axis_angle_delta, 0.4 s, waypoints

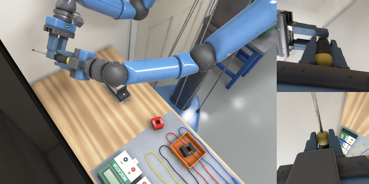R 658 -251 331, 65 35 -67, -71 -3 -71, 27. L 651 -222 337, 30 -92 -26, 65 39 -65, 30. Base. Camera 834 271 911, -43 -32 -85, -71 70 9

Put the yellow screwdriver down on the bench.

right position: 0.0 0.0 0.0; rotation: -0.06 -0.91 0.41 0.1; gripper: 0.0
left position: 0.0 0.0 0.0; gripper: 5.4
base: 0.0 0.0 0.0
